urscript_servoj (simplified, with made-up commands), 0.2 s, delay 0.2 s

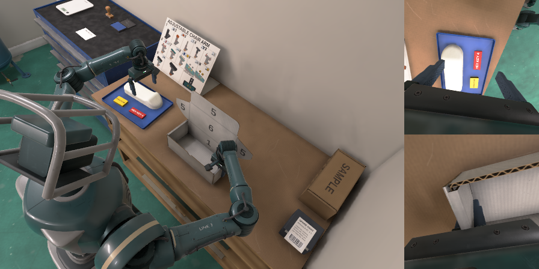R joints 80 28 -96 78 -97 78 -129, 528 -138 827, 0 0 -100, -1 100 0, 9. L joints 87 55 -73 79 -95 104 -67, 519 378 1009, 0 1 -100, -100 0 0, 110. Torso joints 377. Base. Camera 43 -411 1845, 46 38 -80, 70 -71 5
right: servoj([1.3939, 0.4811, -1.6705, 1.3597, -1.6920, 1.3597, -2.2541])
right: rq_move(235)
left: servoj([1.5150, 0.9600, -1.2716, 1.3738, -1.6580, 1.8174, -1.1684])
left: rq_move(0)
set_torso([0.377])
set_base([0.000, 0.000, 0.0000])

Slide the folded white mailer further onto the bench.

right: servoj([1.3991, 0.4827, -1.6681, 1.3633, -1.6885, 1.3653, -2.2536])
right: rq_move(179)
left: servoj([1.5611, 0.7562, -1.3103, 0.8024, -1.7643, 1.7545, -1.4008])
set_base([0.000, 0.000, -0.0002])
